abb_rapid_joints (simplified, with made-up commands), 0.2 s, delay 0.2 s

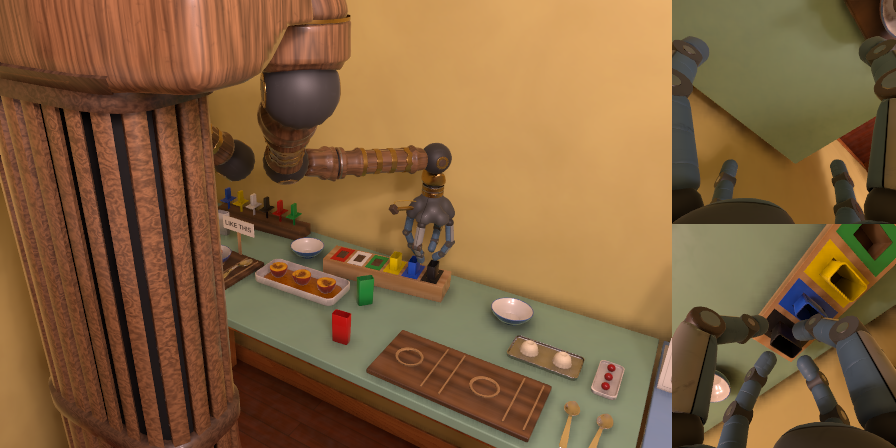R joints -46 56 91 87 -56 -88 -41, 702 -250 137, 0 1 -100, 100 -2 0, 55, tips 0 -37 179, 27 0 179, 0 37 179, -27 0 179. L joints -14 48 87 97 -49 -97 11, 528 600 151, 0 0 -100, 0 -100 0, 195, tips 0 110 179, 110 0 179, 0 -110 179, -110 0 179. Torso joints 512. Base. Camera -648 -738 898, 78 46 -43, 51 -86 1
T_ROB_R: MoveAbsJ [-46.0,56.4,90.9,87.4,-55.7,-87.9,-41.3], v10, fine, tool0;
T_ROB_R: g_MoveTo 54.5;
T_ROB_R: Set_thumb [0.0,-37.4,178.7];
T_ROB_R: Set_index [27.2,-0.2,179.4];
T_ROB_R: Set_middle [0.2,36.7,178.8];
T_ROB_R: Set_ring [-26.9,0.4,178.7];
T_ROB_L: MoveAbsJ [-14.1,48.3,87.1,97.1,-48.6,-96.9,10.7], v10, fine, tool0;
T_ROB_L: g_MoveTo 195.4;
T_ROB_L: Set_thumb [0.0,109.7,178.8];
T_ROB_L: Set_index [109.7,0.0,178.8];
T_ROB_L: Set_middle [0.0,-109.8,178.8];
T_ROB_L: Set_ring [-109.8,0.0,178.8];
Set_torso [512.1];
Set_base [0.0,0.0,0.0];

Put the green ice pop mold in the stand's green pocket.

T_ROB_R: MoveAbsJ [-57.0,57.9,97.2,97.9,-56.8,-88.3,-26.7], v300, fine, tool0;
T_ROB_R: Set_thumb [0.0,-37.7,178.3];
T_ROB_R: Set_index [27.5,-0.3,179.1];
T_ROB_R: Set_middle [0.2,36.0,178.7];
T_ROB_R: Set_ring [-27.1,0.3,178.7];
T_ROB_L: MoveAbsJ [-14.2,48.3,87.1,97.1,-48.6,-96.9,10.8], v10, fine, tool0;
